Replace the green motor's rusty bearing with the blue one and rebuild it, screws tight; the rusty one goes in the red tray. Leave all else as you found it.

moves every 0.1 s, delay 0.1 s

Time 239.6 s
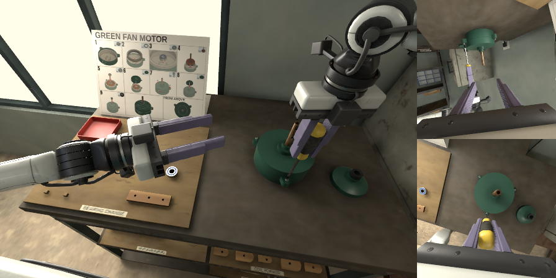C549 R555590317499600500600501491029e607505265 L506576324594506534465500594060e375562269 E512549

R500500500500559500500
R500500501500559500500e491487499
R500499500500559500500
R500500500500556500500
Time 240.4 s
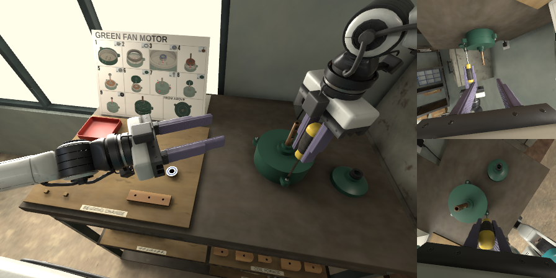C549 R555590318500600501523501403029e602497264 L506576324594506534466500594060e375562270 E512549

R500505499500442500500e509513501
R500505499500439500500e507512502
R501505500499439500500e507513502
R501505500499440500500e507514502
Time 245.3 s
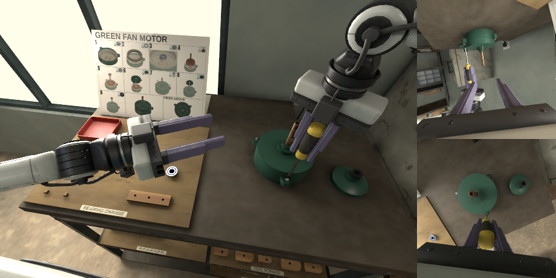C549 R555590317499600501564501424029e604499264 L506576324594506534465500594060e375562269 E512549

R501503500500535499500
R500506500500508500500e504508503
R500505500500477500500e511517503
R500503501500453501500e511517502
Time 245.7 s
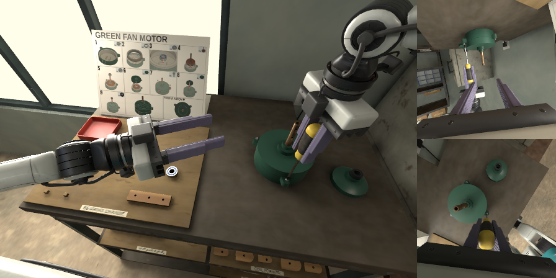C549 R555591317501600501519500402029e602497264 L506576324594506534465500594060e376562270 E512549

R500502501500442501500
R500502501500440501500
R499502500500440501500
R499502500500440501500
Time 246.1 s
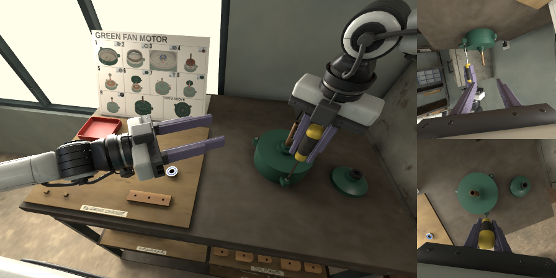C549 R555591317500600500583500444029e605503266 L506576324594506534465500594060e375562270 E512549

R499502500501440501500e506510500
R500502500500440501500
R500502500500440501500
R500502500500440501500e504508500
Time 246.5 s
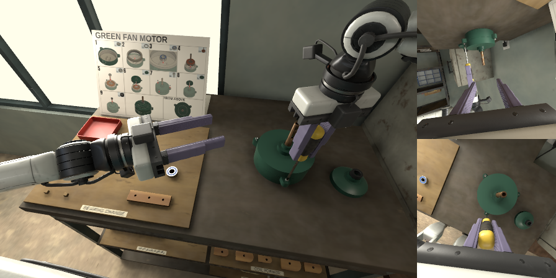C549 R555591317500600500596500529029e607508266 L506576324594506534466500594060e375562270 E512549

R499502500500440501500
R499502500500440501500
R500502500499439501500
R500502500499439501500
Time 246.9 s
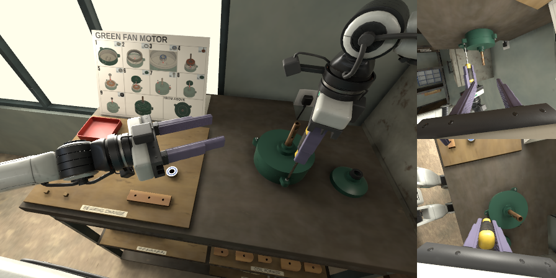C549 R555591317501600499538500593029e609511267 L506576324594506534465500594060e375562270 E512549

R500502500500440501500e502505500
R500502500500440501500
R500502500500440500500
R500502500500440500500
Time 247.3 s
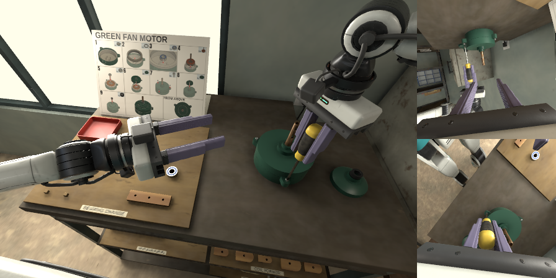C549 R555591317500600499451501587029e610514267 L506576324594506534466500594060e376562270 E512549

R500502500500440500500
R500502500500440500500e502505500
R500502500500440500500
R500502500500444500500
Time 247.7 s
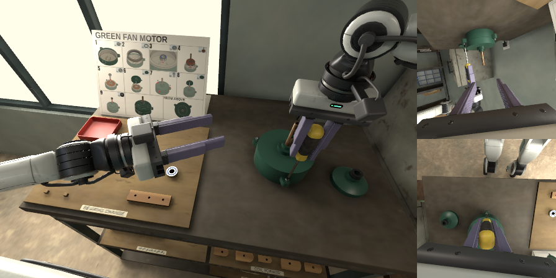C549 R555591317501600500401501516029e610517267 L506576324594506534465500594060e375562270 E512549

R500502500500464500500
hold
hold
hold
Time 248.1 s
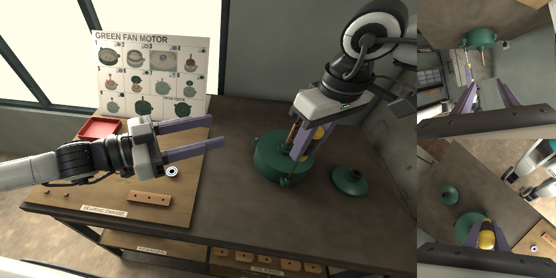C549 R555591317501600500407501464029e611519268 L506576324594506534465500594060e376562270 E512549

R500498500
R500495500500504500500
R500494500500524500500e499493499
R500497500500547500500e498491499
R500499500500557500500
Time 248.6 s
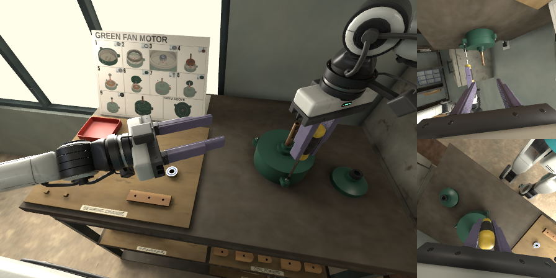C549 R555590317501600500402501478029e610518267 L506576324594506534466500594060e375562269 E512549

R500500500500559500500
R500500500500559501500
R500500500500559501500e499492498
R500500500500560500500
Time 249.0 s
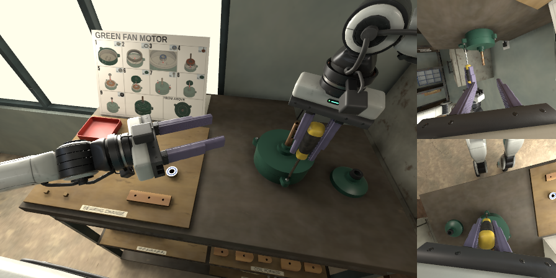C549 R555589317500600499428501569029e610514267 L506576324594506534466500594060e375562269 E512549

R499499500500560500500
R500499500500559500500
R500500500500559500500e498491498
R500500500500559500500
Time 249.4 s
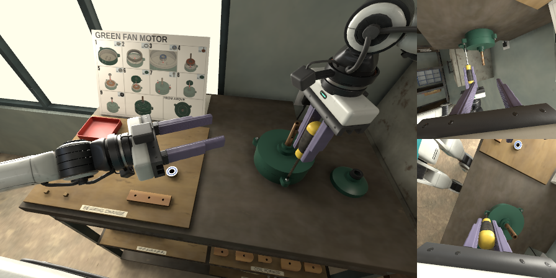C549 R555589317500600499498501600029e609512266 L506576324594506534466500594060e375562269 E512549

R500499500500559500500
R500500500500559500500
R500500500500559500500e497489498
R499500500500560500500
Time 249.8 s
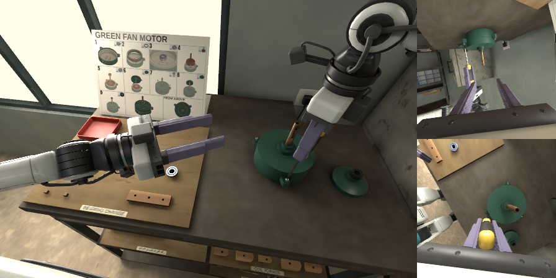C549 R555589317499600499576501564029e608509266 L506576324594506534466500594060e375562270 E512549

R499499500500560500500
R500500500500559500500
R501500500500559499500e494487498
R500500500500559499500
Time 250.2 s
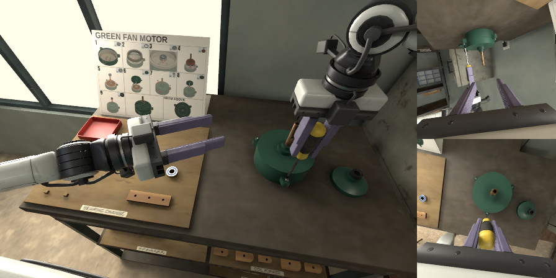C549 R555590317499600500598501481029e607505265 L506576324594506534465500594060e375562269 E512549

R500499500500559500500
R500499500500560500500
R501500500500556500500e491487499
R500504501500534500500
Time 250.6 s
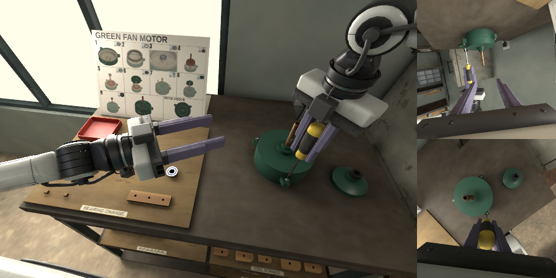C549 R555590317500600501546501411029e604500264 L506576324594506534466500594060e375562269 E512549

R500507500500508500500
R500505500500477500500
R500503501500453500500
R500502501500442500500
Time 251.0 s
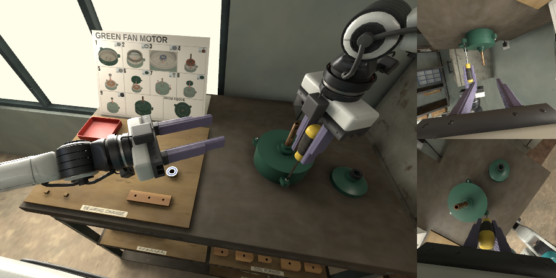C549 R555591317500600500532500405029e603499265 L506576324594506534465500594060e376562270 E512549

R500502500500440501500
R500502500501440501500e507511500
R500502500501440501500
R499502500500440501500
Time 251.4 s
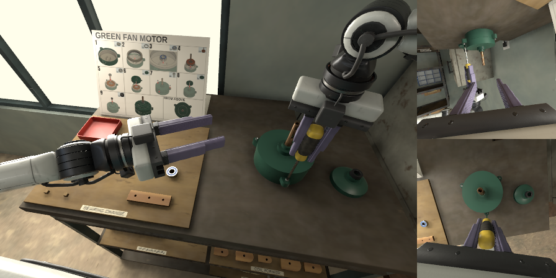C549 R555591317500600500593500463029e606504266 L506576324594506534465500594060e375562270 E512549

R500502500500440501500
R500502500500439501500e504510501
R500502500500439501500
R499502500500440501500
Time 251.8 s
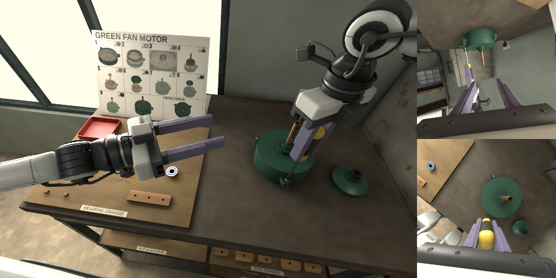C549 R555591317500600500587500550029e608508266 L506576324594506534466500594060e375562270 E512549

R500502500500440501500
R500502500500440501500e502507501
R500502500499440501500
R499502500500440500500
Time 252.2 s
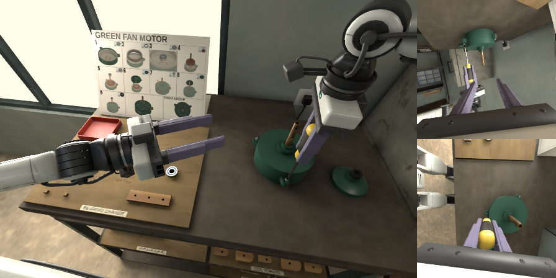C549 R555591317500600499516501599029e609512266 L506576324594506534466500594060e375562270 E512549

R500502500500439500500
R500502500500439501500e502506501
R500502500499440501500
R500502500500440500500
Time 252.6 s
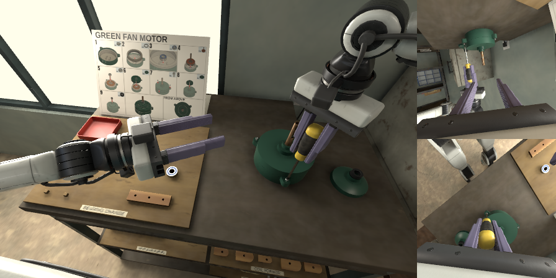C549 R555591317501600499433501574029e610515267 L506576324594506534465500594060e375562270 E512549

R500501500500440500500
R500501500500440500500
R500501500500444500500e502504499
R500501500500465500500
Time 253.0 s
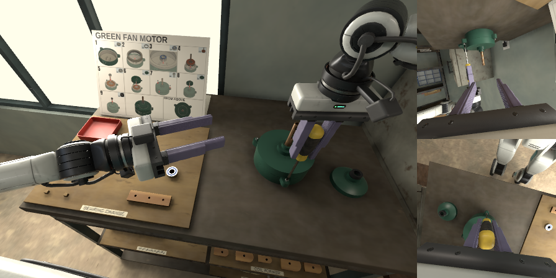C549 R555591317501600500400501494029e610518268 L506576324594506534465500594060e375562269 E512549

R500501500500487500500
hold
hold
R500496500
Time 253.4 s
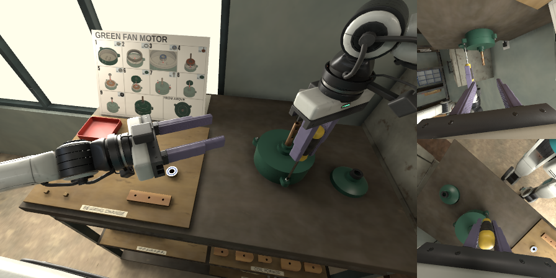C549 R555591317501600500407501463029e610518267 L506576324594506534466500594060e375562270 E512549

R500490500
R500484500
R498482499
R486484497500501500500
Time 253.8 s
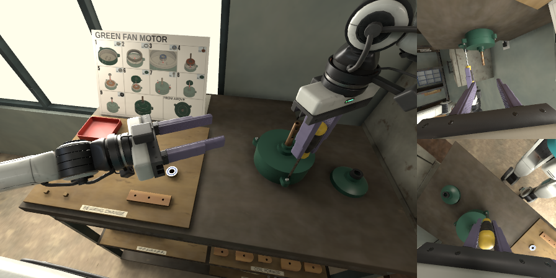C549 R555587317501600500407501463029e610517267 L506576324594506534466500594060e375562269 E512549

R472488495
R460493497
R455497501e470493520
R455501508500501501500e465495521
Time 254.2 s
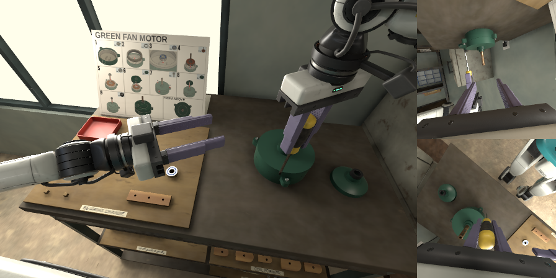C549 R544582316501600500407501464029e604514271 L506576324594506534465500594060e375562270 E512549

R457504515e463499521
R460508521
R465510524
R474510520
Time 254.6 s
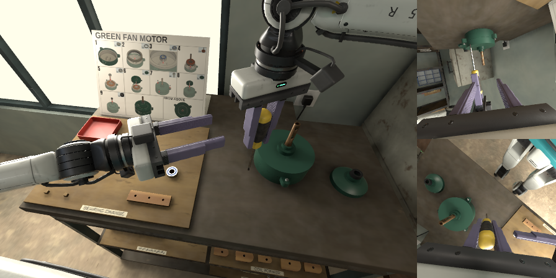C549 R524584323501600499406501465029e584515283 L506576324594506534465500594060e376562269 E512549

R483506515501501500500 L501500500
R492503508 L507500502
L515501506
L522501510500500499500
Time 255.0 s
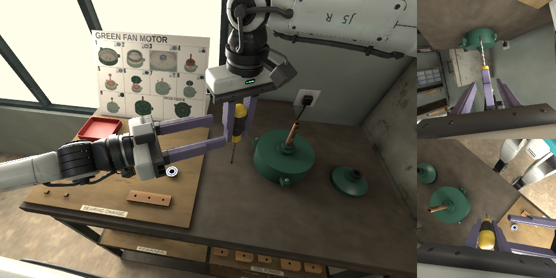C549 R517587329501600500406501466029e578516285 L508576324594506534466500594060e376563270 E512549

L526501511
L524502509
L518501507
L509501504
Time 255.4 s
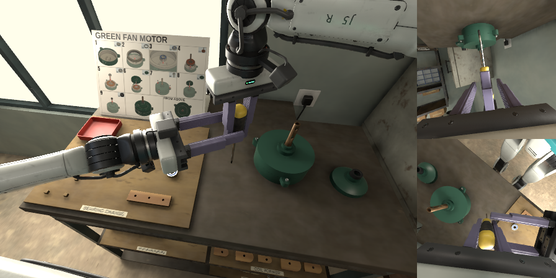C549 R518587329501600500406501466029e578516285 L518577328594505534466501594060e385570278 E512549

hold
L500500500
L500499500501500500460
L500500500501500500460
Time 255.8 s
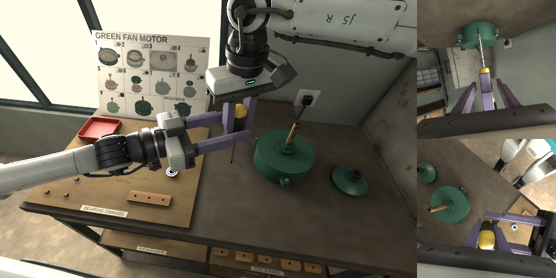C549 R518587329501600500406501466029e578516285 L520577330594505534466501594060e387571280 E512549

L500500500500500500460
hold
L500500499500500500463
hold
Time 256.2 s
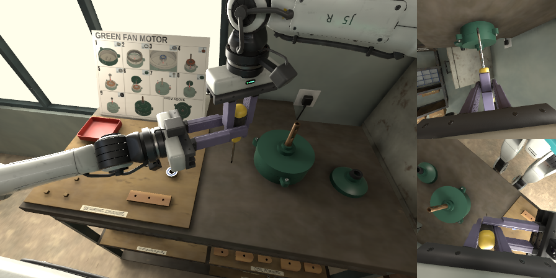C549 R518587329501600500406501466029e578516285 L520577330594505534466500594033e387572279 E512549

R500500500500500500525
hold
L500500500
hold
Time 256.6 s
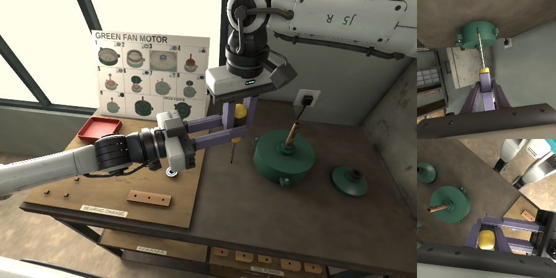C549 R518587329501600500406501466034e578516285 L520577329594505534465500594033e387572279 E512549

hold
hold
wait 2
R500492500
R500482500
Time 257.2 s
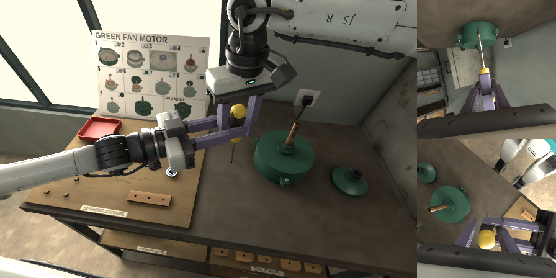C549 R518587329501600500406501466054e578516285 L520577329594505534466500594033e387572279 E512549

R500467500
R500454500
R500445500
R501445501 L499500501499500500500
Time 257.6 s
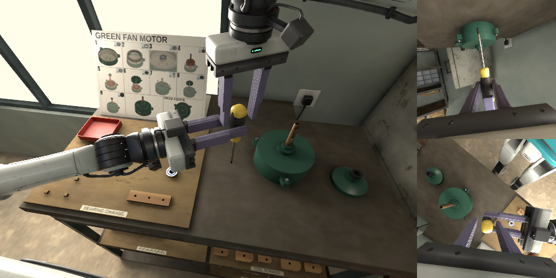C549 R518570329501600500406501466054e577510283 L520577329594505534466500594033e387572279 E512549

R503462506500501500500 L494501506497498500500
R506482512500503500500 L486503513494494499500
R508495516500504500500 L474507524489488499500e494511481
R508501518500504500500 L463509534484483499500e493513477
